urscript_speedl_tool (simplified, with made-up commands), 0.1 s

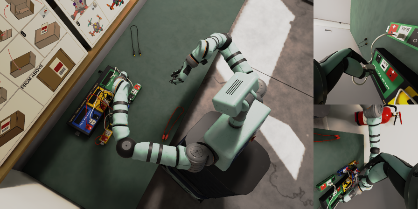R 155 1041 553, -63 76 15, -23 0 -97, 10, tips 12 24 105, 13 55 105, 5 36 62. L -119 1232 639, -49 83 26, -47 0 -88, 5, tips 13 -29 104, 13 -55 106, 5 -38 53. Base. Camera 1333, 7 93 37, 100 -8 0

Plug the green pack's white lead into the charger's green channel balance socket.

right: speedl(in_tool([0.000, 0.000, 0.000, 0.00, 0.00, 0.00]), a=5)
right: rq_move(223)
right: set_thumb([0.000, 0.000, 0.000])
right: set_index([0.000, 0.000, 0.000])
right: set_middle([0.000, 0.000, 0.000])
left: speedl(in_tool([0.022, 0.003, 0.034, -0.01, -0.02, 0.04]), a=5)
left: rq_move(255)
left: set_thumb([0.000, 0.000, 0.000])
left: set_index([0.000, 0.000, 0.000])
left: set_middle([0.000, 0.000, 0.000])
set_base([0.000, 0.000, 0.00])
